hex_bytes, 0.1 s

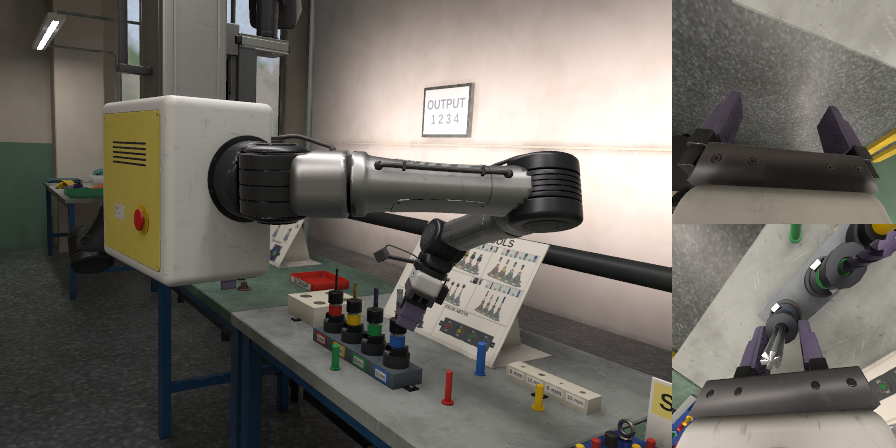R 153 330 1102, -38 93 3, 8 0 100, 35. L -284 340 1413, 0 100 0, 62 0 -79, 94. Base. Camera 458, 0 13 99, 100 -4 0

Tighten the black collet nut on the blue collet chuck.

80A7E48057267FDA13C11800800800800800800000800800800
